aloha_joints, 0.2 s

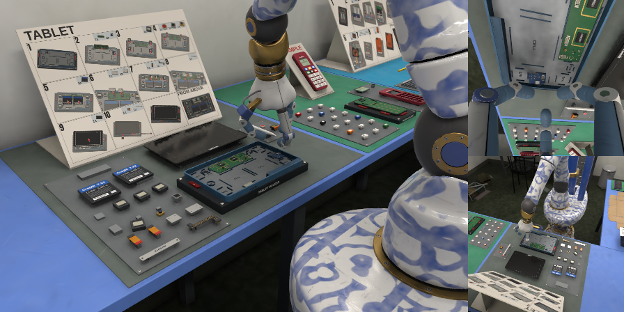R joints -10 22 -24 119 -3 34 12, 456 -126 49, 6 -21 -98, 92 -36 13, 38, tips 0 -28 133, 23 14 133, -23 13 132. Torso joints 412. Base. Camera -84 497 419, 65 -61 -45, -68 -73 -1
[-0.168, 0.393, -0.421, 2.081, -0.058, 0.600, 0.210, 0.27, 0.000, -0.028, 0.133, 0.023, 0.014, 0.133, -0.023, 0.013, 0.132, 0.412, 0.000, 0.000, 0.000]

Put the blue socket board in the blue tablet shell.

[-0.091, 0.361, -0.368, 2.096, 0.022, 0.548, 0.119, 0.46, 0.000, -0.041, 0.144, 0.036, 0.021, 0.144, -0.036, 0.021, 0.144, 0.412, 0.000, 0.000, 0.000]
